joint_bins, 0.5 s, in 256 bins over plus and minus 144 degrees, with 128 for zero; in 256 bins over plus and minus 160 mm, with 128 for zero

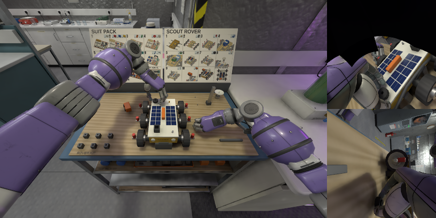R joints 50 43 -25 92 96 -68 -122, 522 -164 867, 61 36 -71, -50 87 0, 9, tips 14 29 124, 16 63 126, 6 44 68, -10 40 60. L joints 99 9 -51 39 88 -96 -84, 594 38 960, 1 0 -100, 35 94 1, 35, tips 15 -22 125, 23 -72 125, 7 -72 126, -10 -40 66. Torso joints 436. Base. Head 0 45. Camera 166 0 1322, 71 0 -70, 0 -100 0

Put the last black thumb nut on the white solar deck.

126 131 129 133 130 128 141 0 127 121 130 126 134 130 128 128 126 128 128 127 128 128 128 128 128 128 128 93 128 128 128 128 128 128 128 128 128 128 128 128 128 128 128 128 128 128
